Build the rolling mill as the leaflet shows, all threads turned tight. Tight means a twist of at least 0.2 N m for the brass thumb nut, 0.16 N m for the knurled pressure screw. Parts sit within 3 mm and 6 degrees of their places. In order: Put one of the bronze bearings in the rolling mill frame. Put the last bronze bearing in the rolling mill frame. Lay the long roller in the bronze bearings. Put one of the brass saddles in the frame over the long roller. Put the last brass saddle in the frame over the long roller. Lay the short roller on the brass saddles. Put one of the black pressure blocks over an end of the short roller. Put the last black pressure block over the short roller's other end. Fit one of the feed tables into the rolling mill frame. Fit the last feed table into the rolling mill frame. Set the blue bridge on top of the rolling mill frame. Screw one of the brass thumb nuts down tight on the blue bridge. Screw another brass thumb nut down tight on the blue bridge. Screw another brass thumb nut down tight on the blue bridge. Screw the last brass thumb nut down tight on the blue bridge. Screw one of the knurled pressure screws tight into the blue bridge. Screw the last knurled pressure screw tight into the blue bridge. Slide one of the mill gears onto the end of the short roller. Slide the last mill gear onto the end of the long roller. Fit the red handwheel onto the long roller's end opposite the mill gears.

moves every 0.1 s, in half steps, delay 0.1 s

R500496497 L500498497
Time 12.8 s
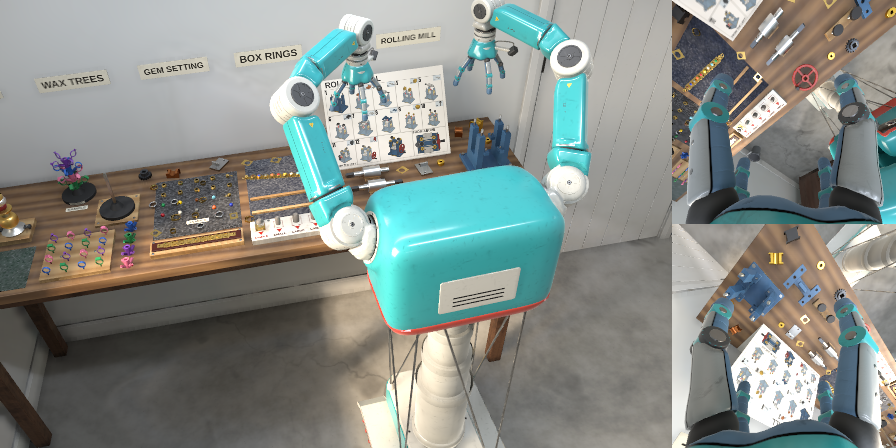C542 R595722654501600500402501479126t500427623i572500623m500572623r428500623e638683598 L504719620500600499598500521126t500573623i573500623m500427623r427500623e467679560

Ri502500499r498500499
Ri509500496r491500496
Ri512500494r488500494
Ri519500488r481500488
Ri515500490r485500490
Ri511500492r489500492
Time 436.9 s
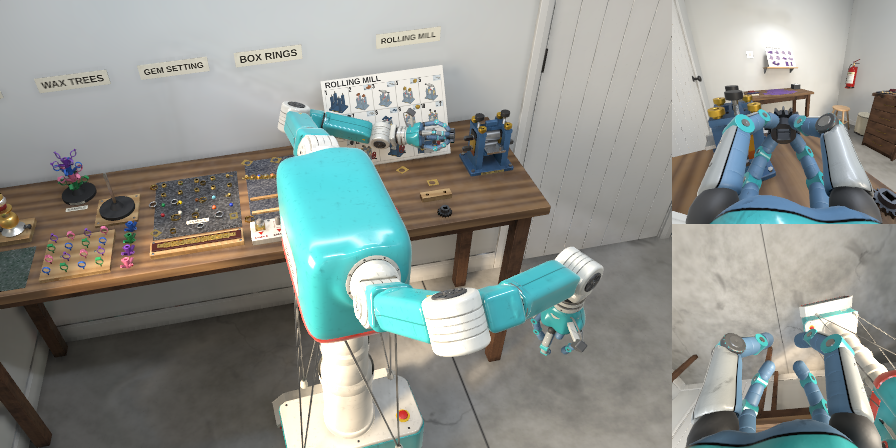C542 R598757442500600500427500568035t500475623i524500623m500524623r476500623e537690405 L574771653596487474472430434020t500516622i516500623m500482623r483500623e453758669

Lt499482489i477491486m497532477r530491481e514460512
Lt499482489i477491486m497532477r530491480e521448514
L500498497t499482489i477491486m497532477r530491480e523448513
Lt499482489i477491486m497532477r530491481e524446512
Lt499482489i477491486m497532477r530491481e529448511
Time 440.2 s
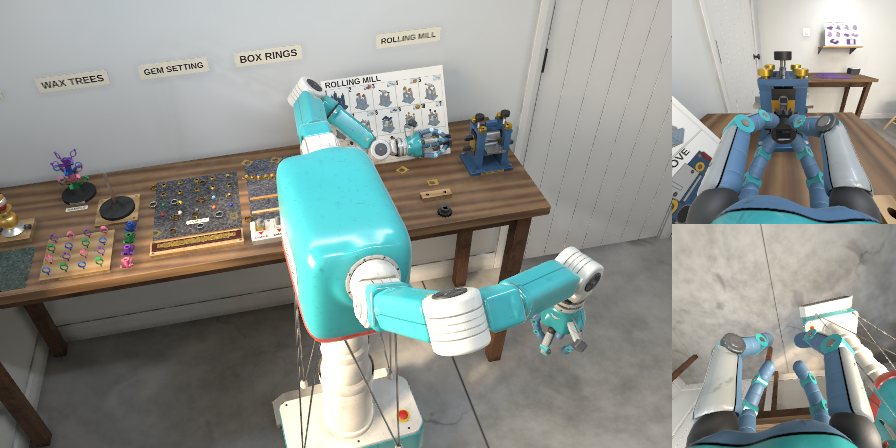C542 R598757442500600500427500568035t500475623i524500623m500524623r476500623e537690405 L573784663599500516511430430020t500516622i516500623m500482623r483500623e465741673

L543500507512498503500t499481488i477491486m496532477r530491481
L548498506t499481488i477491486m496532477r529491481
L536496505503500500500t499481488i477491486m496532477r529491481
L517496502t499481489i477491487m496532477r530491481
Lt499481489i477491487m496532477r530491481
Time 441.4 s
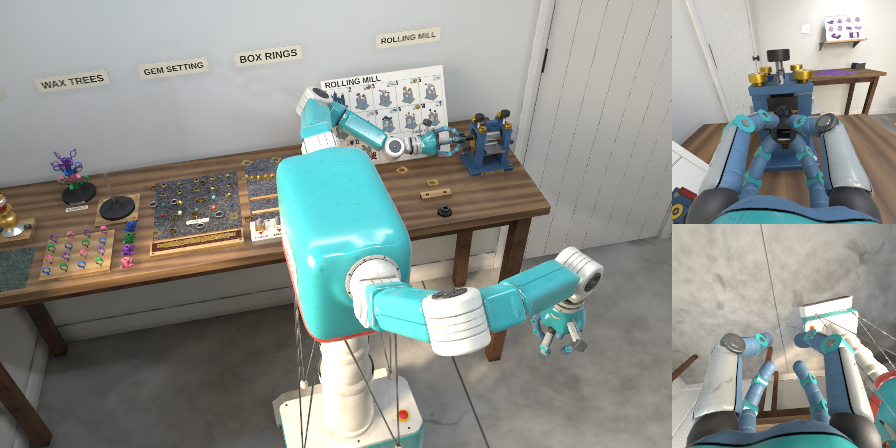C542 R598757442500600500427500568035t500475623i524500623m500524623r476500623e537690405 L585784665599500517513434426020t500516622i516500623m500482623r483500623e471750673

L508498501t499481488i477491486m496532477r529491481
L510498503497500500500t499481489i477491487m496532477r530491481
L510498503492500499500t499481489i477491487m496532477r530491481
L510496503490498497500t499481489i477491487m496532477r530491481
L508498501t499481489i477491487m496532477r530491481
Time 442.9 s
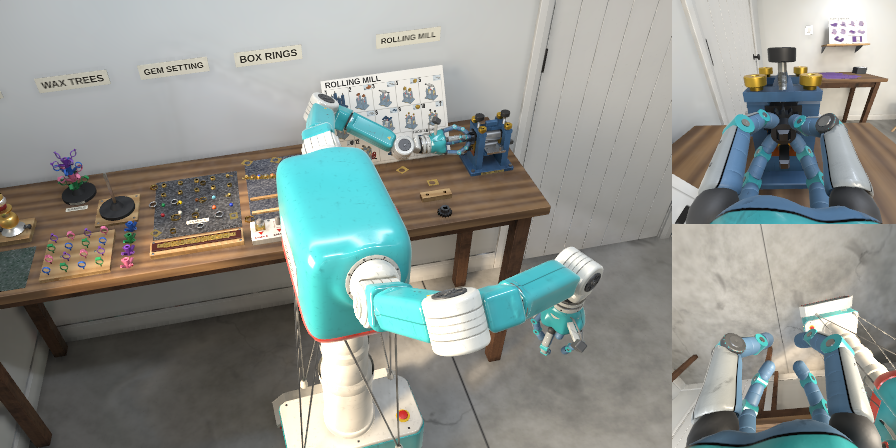C542 R598757442500600500427500568035t500475623i524500623m500524623r476500623e537690405 L592784666598500517513431429020t500516622i516500623m500482622r483500623e475755673

Lt499481489i477491487m496532477r529491482
Lt499481488i477491486m496532477r529492481
Lt499481488i477491486m496532477r529492481
Lt499481488i477491486m496532477r529492481
Lt499481488i477491486m496532477r529492481
Lt499487493i484496492m498523487r521496489
Lt500497499i496498499m499506498r505498498
Lt500501500i501500500m500499500r499500500
Lt500502500i502500500m500498500r498500500
Lt500503500i503500500m500497500r497500500
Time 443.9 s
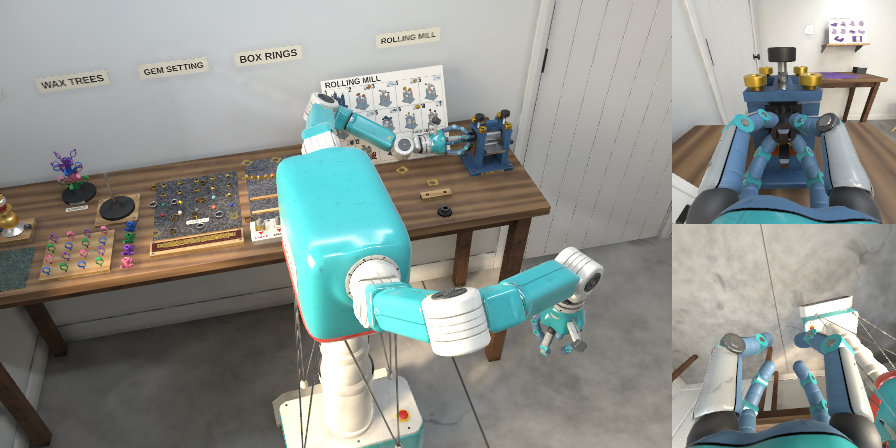C542 R598757442500600500427500568035t500475623i524500623m500524623r476500623e537690405 L592784666598500517513431429024t500518623i518500623m500480623r481500623e475755673

Lt500505500i506500500m500495500r495500500
Lt500514500i516500500m500486500r485500500
Lt500519500i524500499m500481500r481500500
Li523500499m500481500r483500500
Lt500508500i510500500m500491500r491500500
Li501500500m500498500r497500500
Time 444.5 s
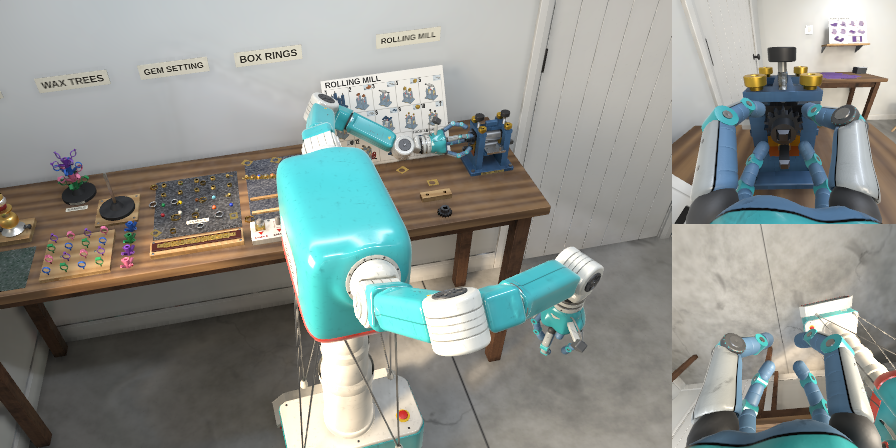C542 R598757442500600500427500568035t500475623i524500623m500524623r476500623e537690405 L593784667598500517513431429060t500536623i539500623m500463623r464500623e475755673

hold
Li497500500
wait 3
L492498499
L467498493
L449496486497498500500
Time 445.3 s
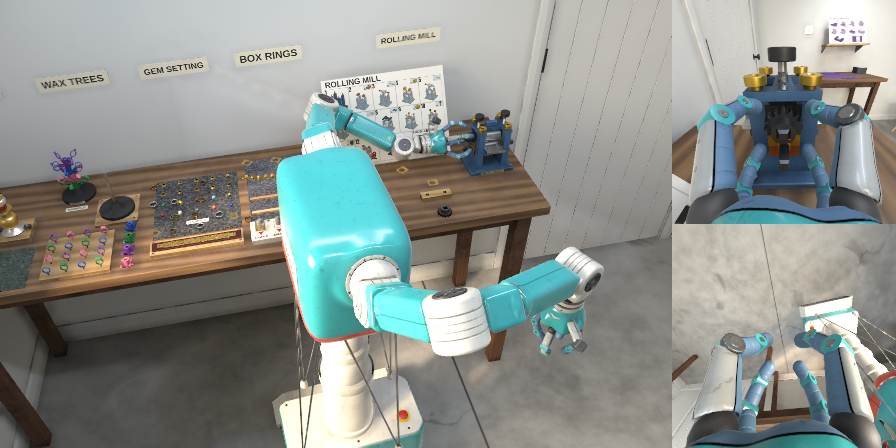C542 R598757442500600500427500568035t500475623i524500623m500524623r476500623e537690405 L592784666598500517513431429064t500539623i539500623m500461623r461500623e475755673

L457494480488488501500
L475494474480478503500
L492500471476474508500
L501504472475476514500
L505506471476478518500
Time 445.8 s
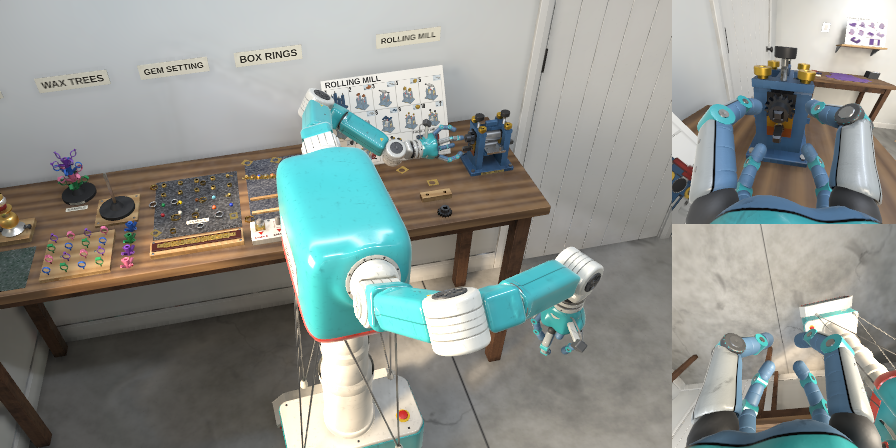C542 R598757442500600500427500568035t500475623i524500623m500524623r476500623e537690405 L583784661595506530524423441064t500539623i539500623m500461623r461500623e472752673

L505508468477482523500
L506512465479486529500
L503512462479490532500
L502512458480494536500
L500512454481498540500
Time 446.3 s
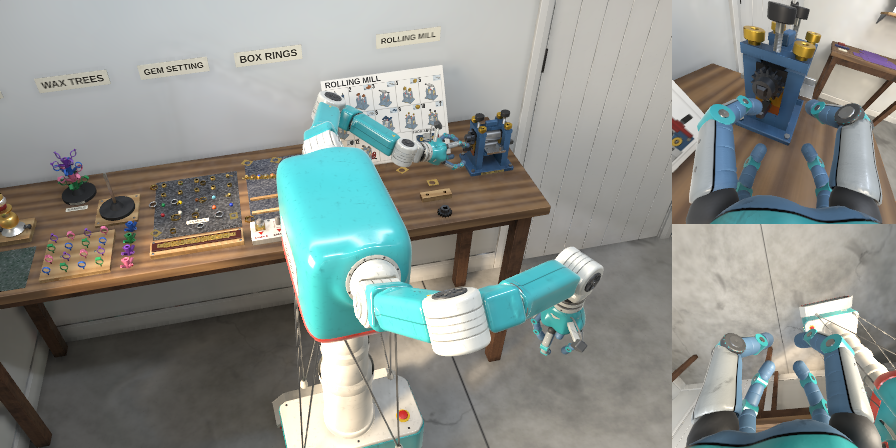C542 R598757442500600500427500568035t500475623i524500623m500524623r476500623e537690405 L585788652585535540550422462064t500539623i539500623m500461623r461500623e483754673

L498512451482502542500
L495512448483508543500
L490510445483512546500
L486508440485516549500
L482506438488522550500
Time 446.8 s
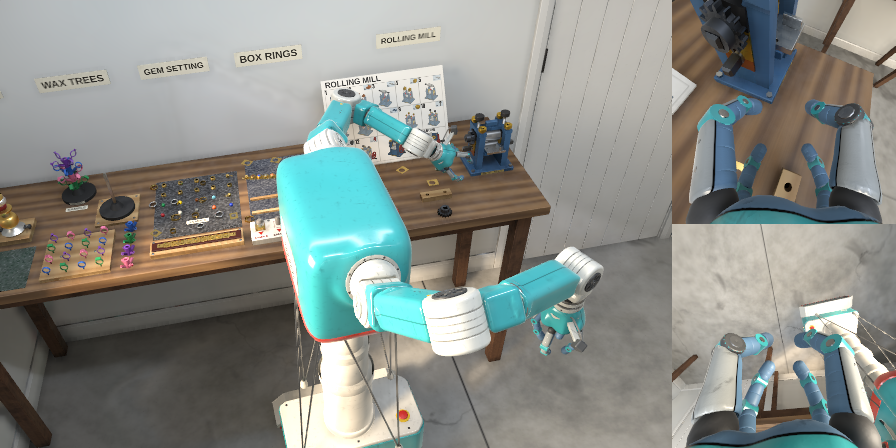C542 R598757442500600500427500568035t500475623i524500623m500524623r476500623e537690405 L583792639565570529576442470064t500539623i539500623m500461623r461500623e496751672

L478504436488526550500
L473502432488528550500
L469500431488530550500
L466498427489534551500
L466500433490534549500
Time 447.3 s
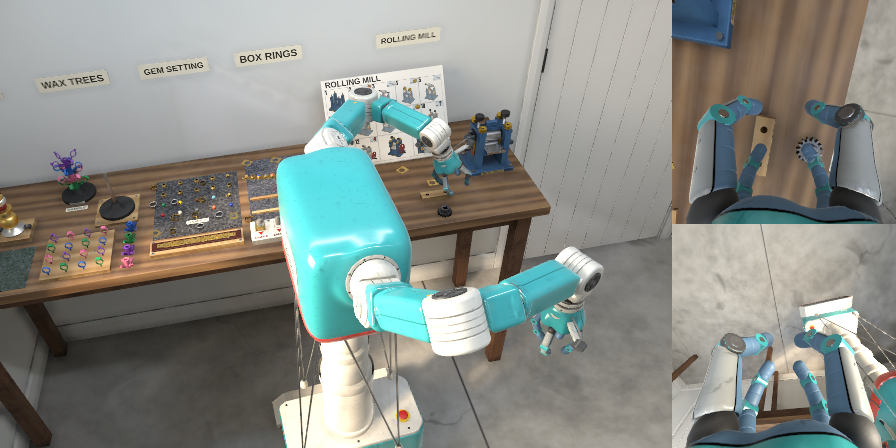C542 R598757442500600500427500568035t500475623i524500623m500524623r476500623e537690405 L576794621530595509586478454064t500539623i539500623m500461623r461500623e511748668

L471506446492530539500
L477508464494522528500
L488504481
hold
L498498501500500500500
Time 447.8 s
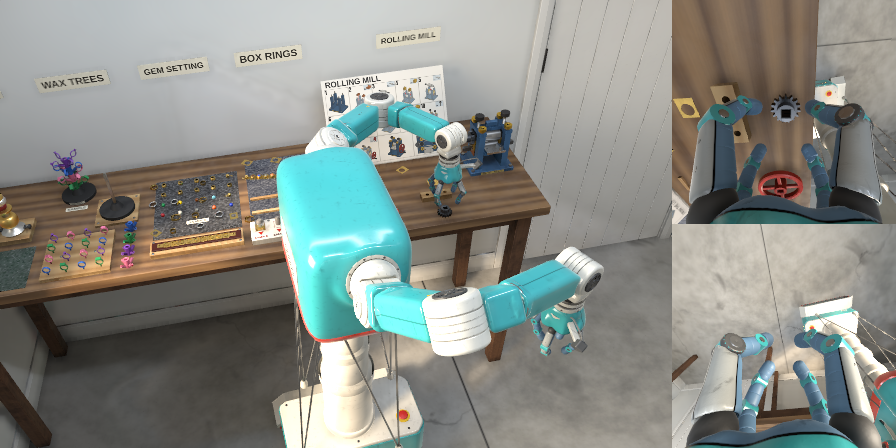C542 R598757442500600500427500568035t500475623i524500623m500524623r476500623e537690405 L569796608500600500577500436064t500539623i539500623m500461623r461500623e522750663

L498498501
hold
hold
L499520498t500495500i495500500m500505500r505500500
L499542498
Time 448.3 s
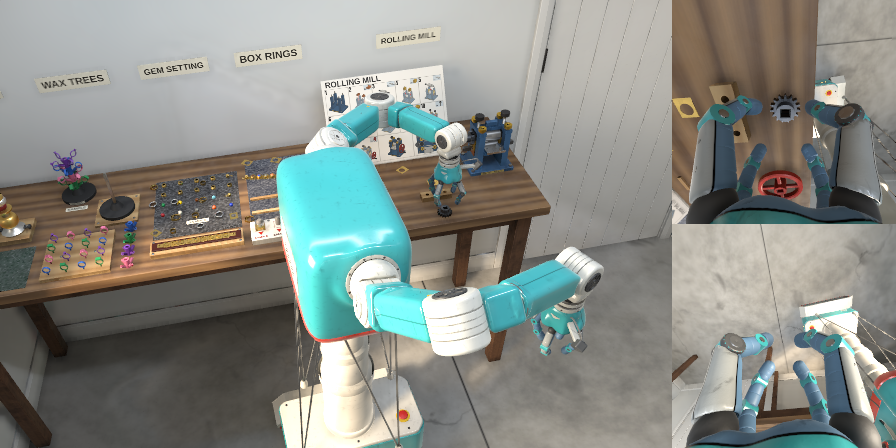C542 R598757442500600500427500568035t500475623i524500623m500524623r476500623e537690405 L569796608500600500577500436064t500539623i539500623m500461623r461500623e521750663

L499548498i495500500m500505500r505500500
L499540498t500495500i495500500m500505500r505500500
L497524500t500495500i495500500m500505500r505500500
Li495500500m500505500r505500500
Lt500495500i495500500m500505500r505500500
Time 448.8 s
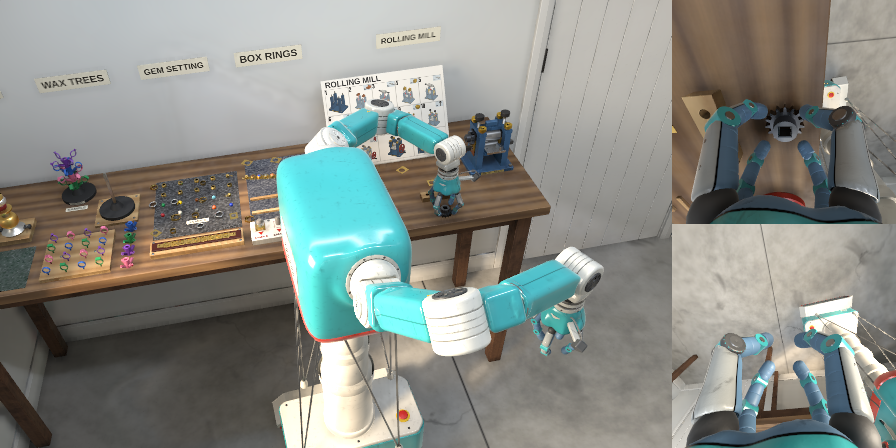C542 R598757442500600500427500568035t500475623i524500623m500524623r476500623e537690405 L569807608500600500577500436049t500531623i532500623m500468623r468500623e520756662

Lt500496500i495500500m500505500r505500500
Lt500496500i495500500m500505500r505500500
Lt500496500i495500500m500505500r505500500
Lt500496500i495500500m500505500r505500500
Lt500496500i495500500m500505500r505500500
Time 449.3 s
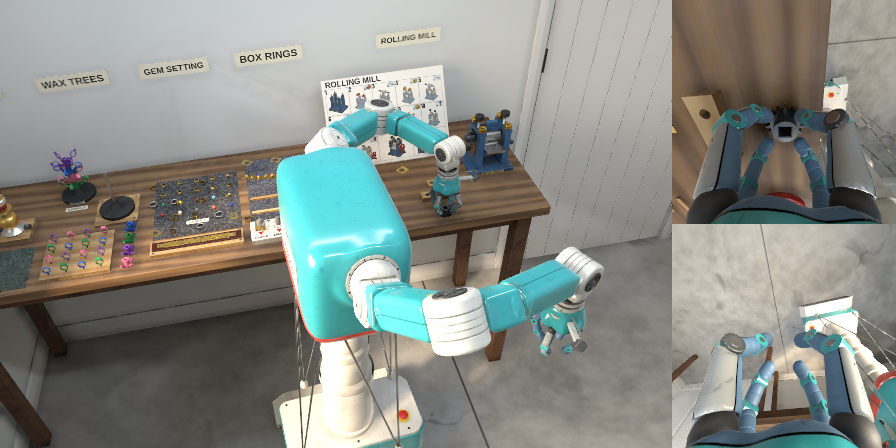C542 R598757442500600500427500568035t500475623i524500623m500524623r476500623e537690405 L569807608500600500577500436036t500524623i525500623m500475623r475500623e520756662

Lt500496500i495500500m500505500r505500500
Lt500496500i495500500m500505500r505500500
Lt500496500i495500500m500505500r506500500
Lt500501500i495500500m500505500r506500500
Li499500500m500503500r501500500
Lt500491496i488500494m500512494r513500493
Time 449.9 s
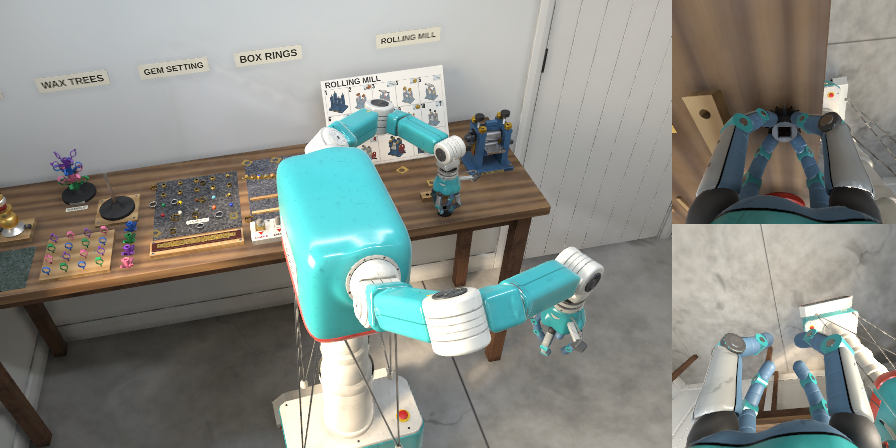C542 R598757442500600500427500568035t500475623i524500623m500524623r476500623e537690405 L568806608500600500577500436025t500521623i519500624m500482624r481500624e520756662

Lt500482491i477500486m500523485r524500485
Lt500477487i469500479m500530478r532500478
Lm500529480r530500479
Lt500481490i474500484m500525485r527500483
L499492498t500484492i480500488m500519489r522500487
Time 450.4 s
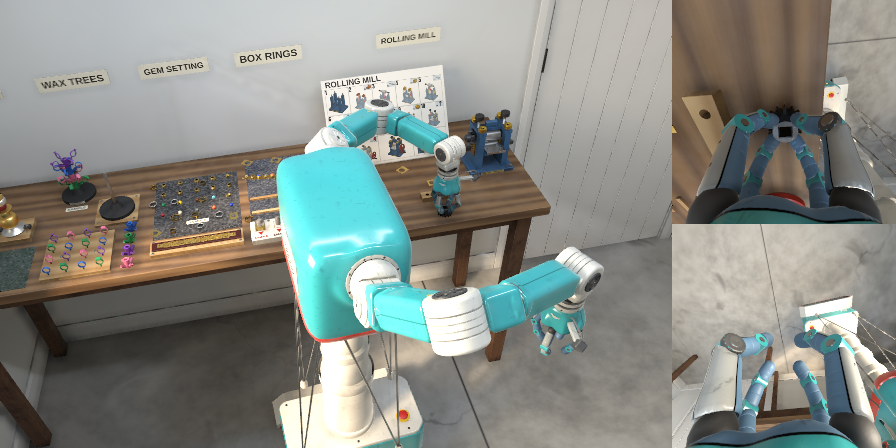C542 R598757442500600500427500568035t500475623i524500623m500524623r476500623e537690405 L569807608500600500577500436021t500519622i516500622m500485622r483500623e520756662

L499470498
L501444502502498499500
L512438519510486490500i479500488
L523448536517474479500t500483491i478500487m500521488r523500486
L531470557522464470500t500481490i475500485m500524486r526500484
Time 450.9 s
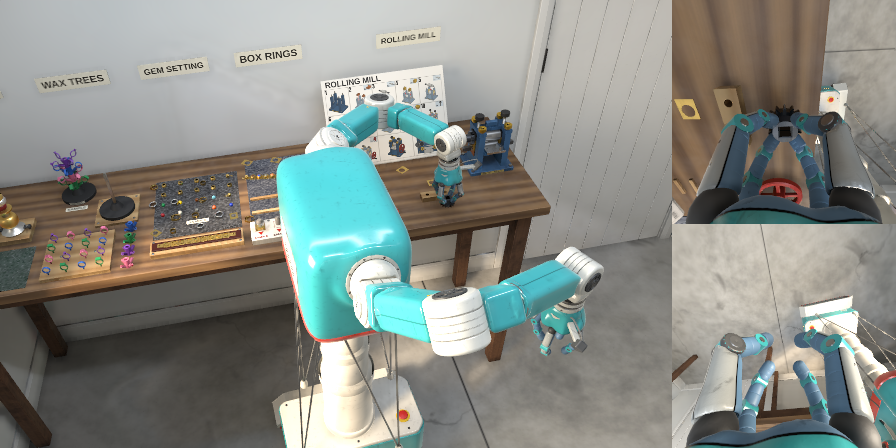C542 R598757442500600500427500568035t500475623i524500623m500524623r476500623e537690405 L571797611505600505581499441021t500519623i517500622m500484622r483500623e521751663

L536492569527458464500t500479488i472500482m500526483r529500481
L534506573529458459500t500478487i471500481m500528482r530500480
L531506572530464457500
L526502569528468455500m500527482
L519500566529472452500e473522508
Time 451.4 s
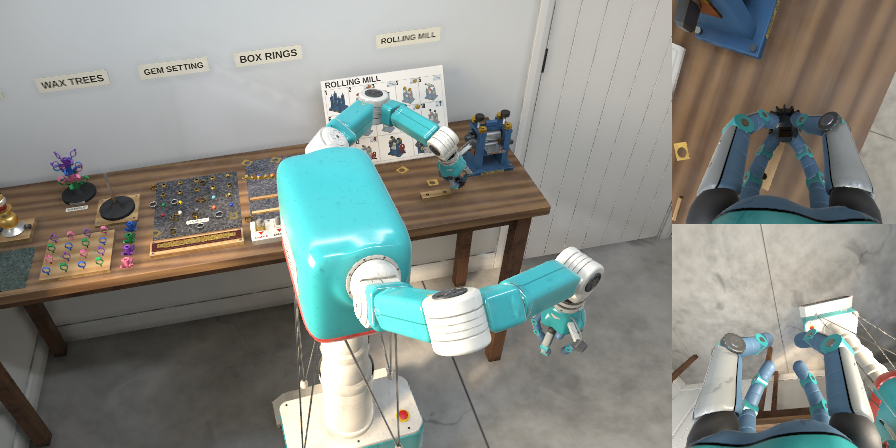C542 R598757442500600500427500568035t500475623i524500623m500524623r476500623e537690405 L581796630533588535593477470021t500519622i516500622m500485622r483500623e516749666

L515496565528478451500
L509496561526484452500
L506492556527490454500
L501490553526496455500
L496488546524504456500
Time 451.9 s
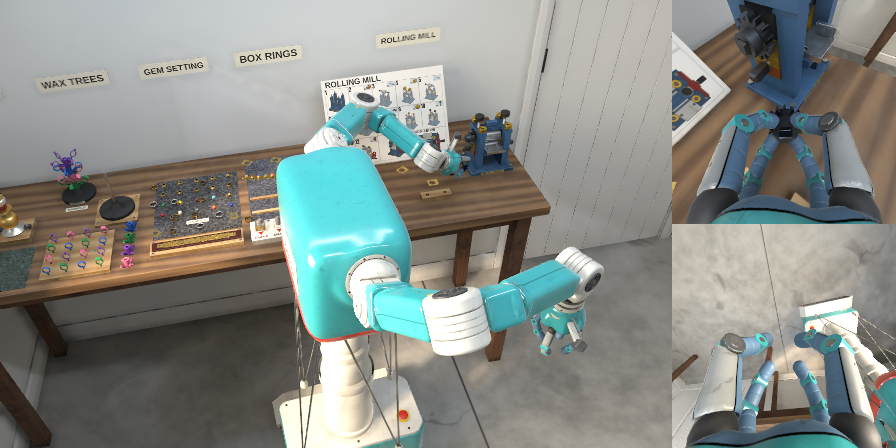C542 R598757442500600500427500568035t500475623i524500623m500524623r476500623e537690405 L585795647558555560579445475021t500519622i516500622m500485622r483500623e508753668

L492488542524508459500
L490488536522514463500
L488490530521520466500
L481492525519524470500
L479494522518528474500
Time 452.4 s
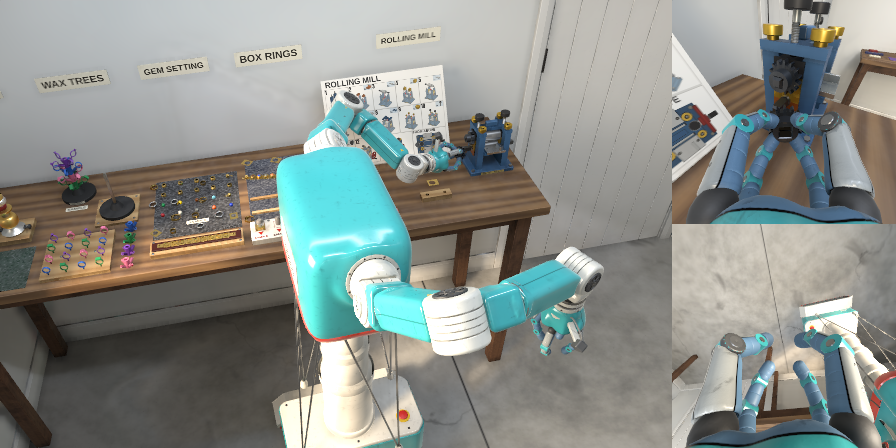C542 R598757442500600500427500568035t500475623i524500623m500524623r476500623e537690405 L583792657579519559552427455020t500519622i516500622m500485622r483500623e494754672

L475498520514532479500
L471502518512536483500
L467506516511538489500
L468508517509538495500
L478508514507534499500
